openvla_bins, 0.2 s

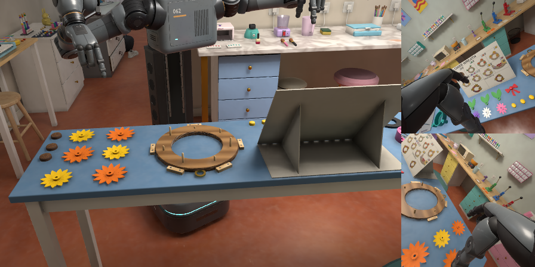R -330 -199 1013, 2 87 50, 53 41 -74, 71, tips 17 -13 122, 29 105 124, 6 44 75, -13 40 67. L 374 -409 1150, 2 87 49, -29 -46 84, 71, tips 17 13 122, 29 -105 123, 6 -44 75, -13 -40 67. Base. Camera 603, -2 -87 -49

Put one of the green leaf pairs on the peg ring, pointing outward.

128 128 128 128 128 128 188 128 128 128 128 128 128 128 128 128 128 128 128 128 128 128 128 128 128 188 128 128 128 128 128 128 128 128 128 128 128 128 128 128 104
